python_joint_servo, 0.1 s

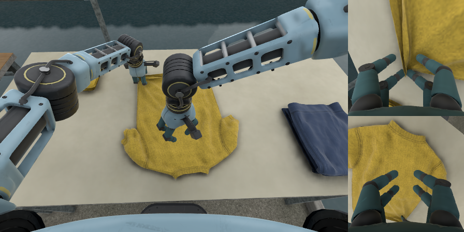R joints 115 16 -117 114 -75 63 149, 358 -12 130, 0 0 -100, -49 87 0, 30, tips 19 -23 131, 19 23 131, -19 23 131, -19 -23 131. L joints 80 8 -107 34 -91 55 -147, 692 151 27, 34 1 -94, -94 -3 -34, 40, tips 19 28 131, 19 -28 131, -19 -8 130, -19 9 130. Torso joints 691. Base. Head 0 57. Camera 124 0 578, 54 0 -84, 0 -100 0
right.servo_j([2.001, 0.272, -2.043, 1.987, -1.301, 1.107, 2.605])
right.gripper.move(0.030)
right.move_thumb(0.019, -0.023, 0.131)
right.move_index(0.019, 0.023, 0.131)
right.move_middle(-0.019, 0.023, 0.131)
right.move_ring(-0.019, -0.023, 0.131)
left.servo_j([1.403, 0.141, -1.866, 0.587, -1.594, 0.952, -2.573])
left.gripper.move(0.040)
left.move_thumb(0.019, 0.028, 0.131)
left.move_index(0.019, -0.028, 0.131)
left.move_middle(-0.019, -0.008, 0.130)
left.move_ring(-0.019, 0.009, 0.130)
torso.move(0.691)
base.move(0.000, 0.000, 0.000)
head.move(-0.001, 0.999)

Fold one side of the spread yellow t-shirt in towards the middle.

right.move_thumb(0.018, -0.023, 0.131)
right.move_middle(-0.019, 0.024, 0.131)
right.move_ring(-0.019, -0.024, 0.131)
left.servo_j([1.435, 0.233, -1.897, 0.750, -1.631, 0.949, -2.454])
left.move_middle(-0.019, 0.002, 0.125)
left.move_ring(-0.019, -0.003, 0.124)
base.move(0.003, 0.009, -0.025)
